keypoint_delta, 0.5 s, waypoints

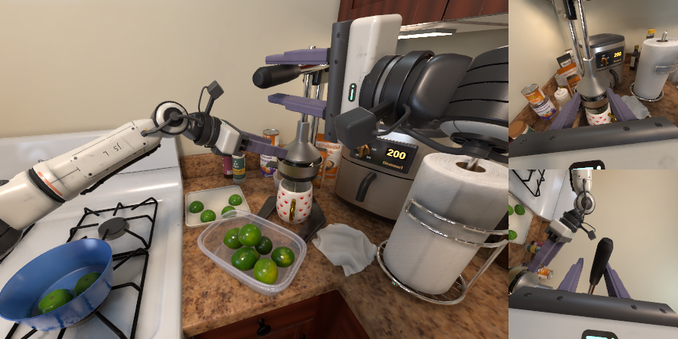R 37 33 370, -57 2 82, -10 -99 -5, 48. L 51 207 501, 82 39 42, 45 0 -89, 64. Base. Head 0 29. Camera 1379, 0 48 88, 100 0 0

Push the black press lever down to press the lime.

R504537505503502500488519495 L500500501501501500501501500 B500500500
